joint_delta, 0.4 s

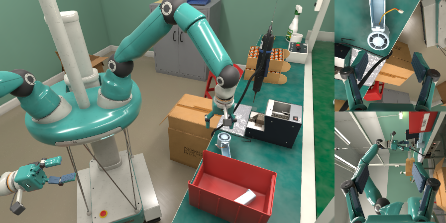R joints 20 56 115 78 80 -82, 453 -51 176, 17 97 15, -3 16 -99, 76. L joints 35 28 95 -29 54 140, 396 503 127, -13 5 -99, -39 -92 1, 77. Torso joints 531. Camera 950 140 696, -76 22 -61, 31 95 -5

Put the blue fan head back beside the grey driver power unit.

done
